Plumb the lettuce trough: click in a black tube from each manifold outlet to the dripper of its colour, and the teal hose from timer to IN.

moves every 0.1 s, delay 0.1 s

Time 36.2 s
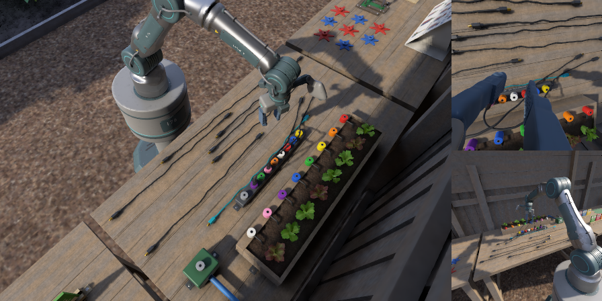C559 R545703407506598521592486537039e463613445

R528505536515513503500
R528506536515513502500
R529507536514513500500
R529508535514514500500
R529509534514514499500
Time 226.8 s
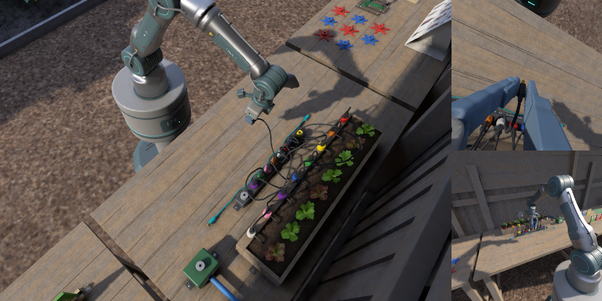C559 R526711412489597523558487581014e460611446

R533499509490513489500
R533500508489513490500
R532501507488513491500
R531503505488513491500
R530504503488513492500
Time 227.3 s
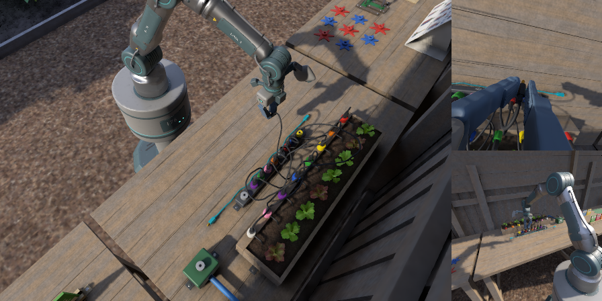C559 R544711417510599503574490566014e460608454

R529506502487514493500
R529507500487514493500
R528508498487513494500
R526509496486513495500
R527512494486514495500
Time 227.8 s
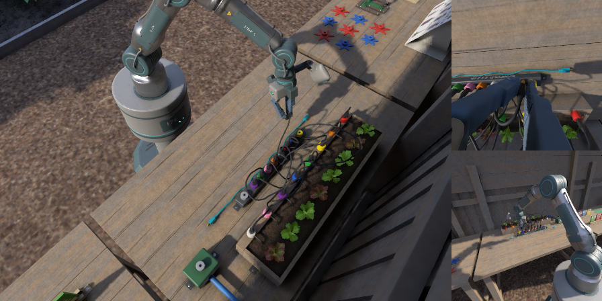C559 R560716417518596477588494547014e466610459

R528514491487513495500
R526516487491509497500
R522516486495504499500
R511510490
hold
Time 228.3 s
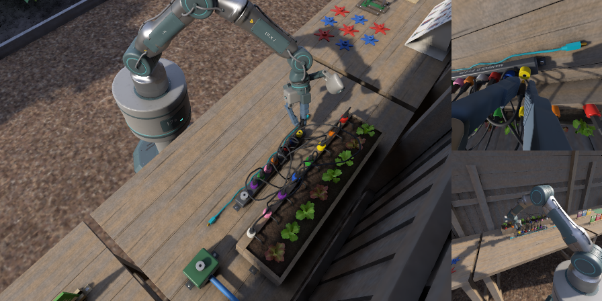C559 R574724412517589459594497533014e480621461

R498497500
hold
hold
R498502501
R497505502500500499500
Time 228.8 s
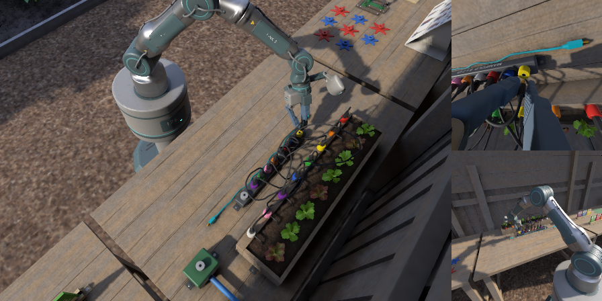C559 R575725411518589459594497533014e481622460

R498506501
R499505500
R498504500
R498504500500500500490
R498505500
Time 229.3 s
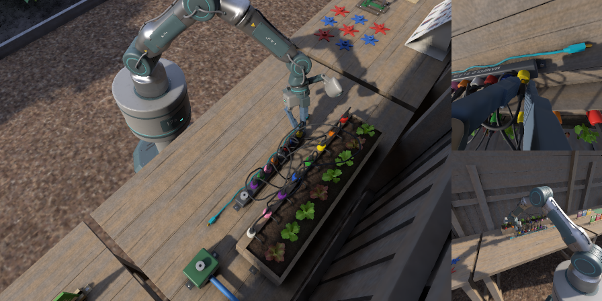C559 R574728412519589459594496533014e482622460

R499506500
R499508500500500499500
R499511500501500499500
R498515501502500500500
R497518501503500501500
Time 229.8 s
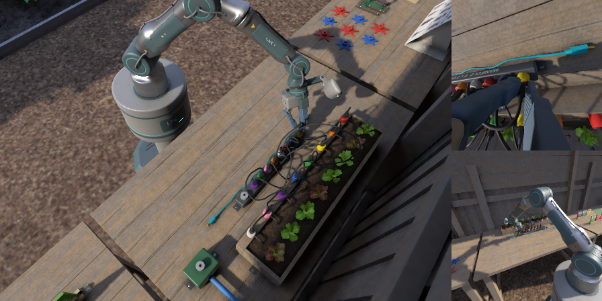C559 R574730412520589458594495533013e483623460

R496522501
R496524501504500502500
R496521501
R496519501
R497512501503501501500
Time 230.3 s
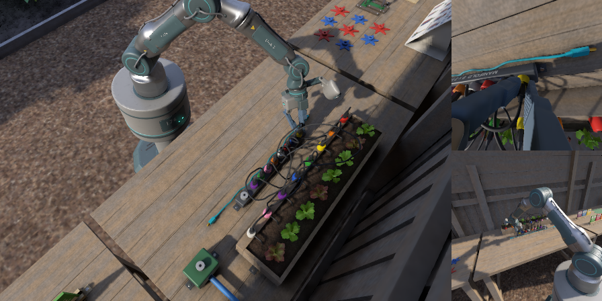C559 R574732412520589458594495534013e483624460

R498505500502501500500
R499500500501500499500
R500496500501500498500
hold
hold
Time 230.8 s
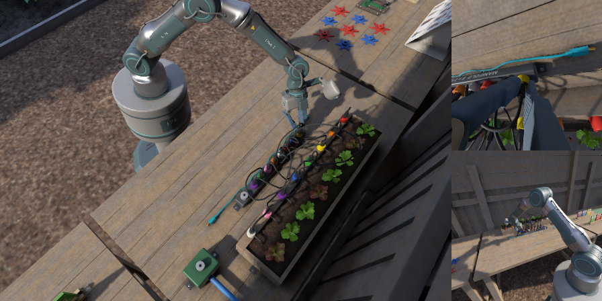C559 R574732412520589459594494533013e482623460

R498498500500500500500
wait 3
R498498500500500500510
R498498500500500500507
hold
hold
R497497501
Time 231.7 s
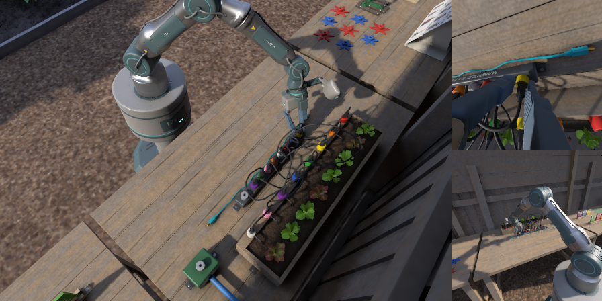C559 R574731412520589459594494533023e482623460

R495485505500500499500
R491469511
R485455514502496499500
R482452515504492500500
R480458510507488502500
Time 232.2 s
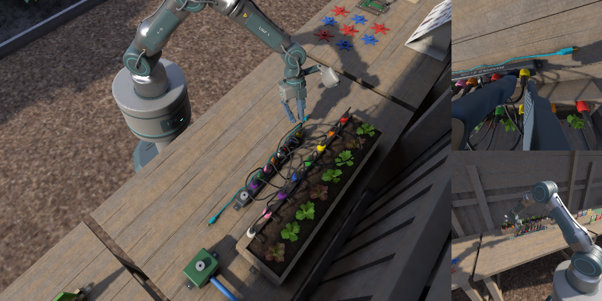C559 R570718416523590462592492537020e475616462

R482466506509485503528
R482472502509483504500
R481474500509483504500
R480476498509483505500
R479478495508483505500
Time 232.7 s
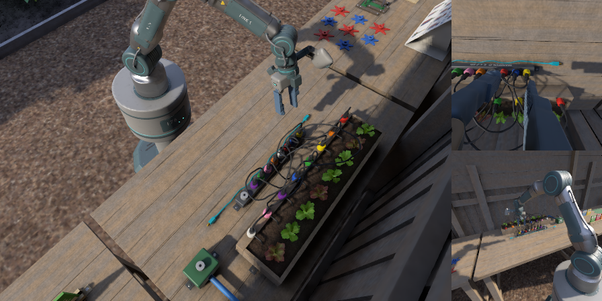C559 R560701418525595483579490560048e461607461

R479481492508484506500
R478482490507484506500
R478485488507483507500
R477487487507483507500
R476489485506484508500
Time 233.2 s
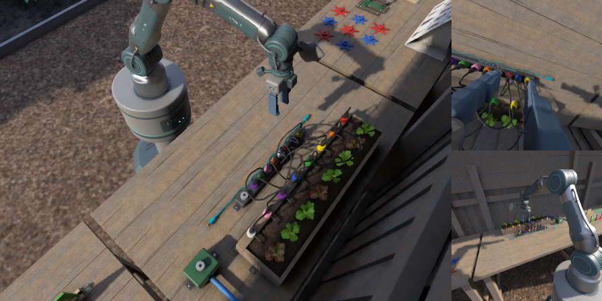C559 R550692413517599503558488581048e456606456

R476490483506484508500
R476492481505484508500
R475494479505484509500
R475496478504484509500
R475497476503484509500
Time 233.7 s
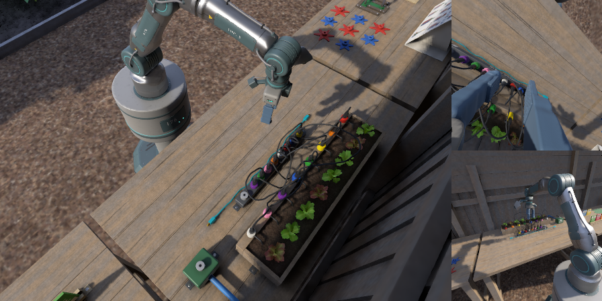C559 R537688403500599516533485593048e459610448

R475499475503484510500
R475500474503483510500
R475502473502484510500
R475503473501484510500
R476504472500484510500
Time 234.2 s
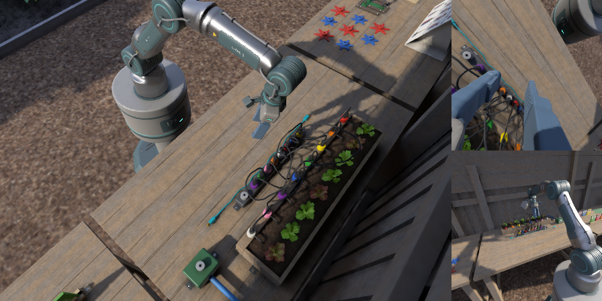C559 R525689389478596517506484598048e464617438

R476505471499484510500
R476507471499484510500
R476508471499483510500
R477509470498483510500
R478509470497484510500
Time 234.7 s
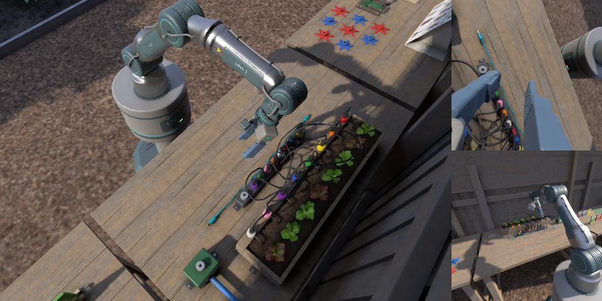C559 R512693373457590507479483596048e468624431

R478511470496484510500
R479512470495484510500
R479512471495484509500
R480513471495483509500
R481515471494483508500
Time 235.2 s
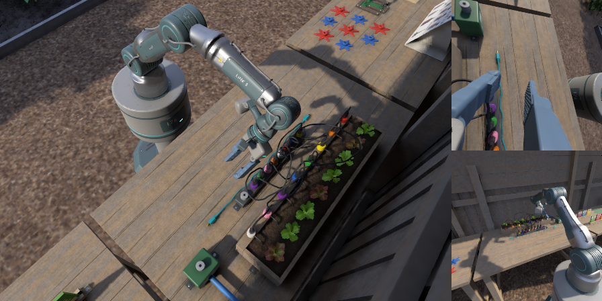C559 R501699356443581486454483587048e469626428

R482516472493484508500
R483516473493484507500
R484516474492483507500
R485516476492483506500
R486517477492484506500
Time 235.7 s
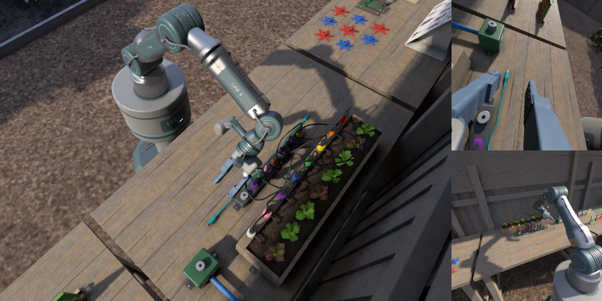C559 R492709341441569459432484571048e467625428

R487518478491484505500
R488519479491484505500
R489518481491484504500
R491519483490483504500
R491522485490483503500
